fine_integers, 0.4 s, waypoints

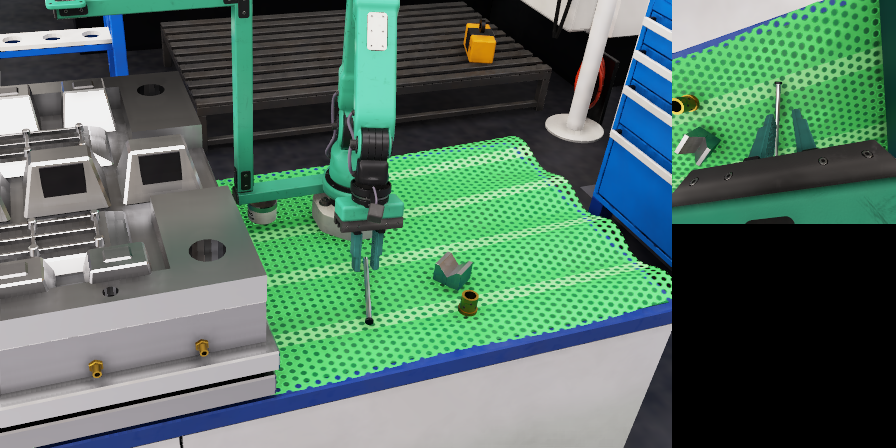R 277 -86 103, 18 -6 -98, -6 -100 5, 24. Camera 1269 -542 950, -76 30 -58, 33 94 6
27681,-8624,10334,30764,-905,2819,2354

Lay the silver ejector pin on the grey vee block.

28121,-7141,4081,30904,-5251,1001,2354
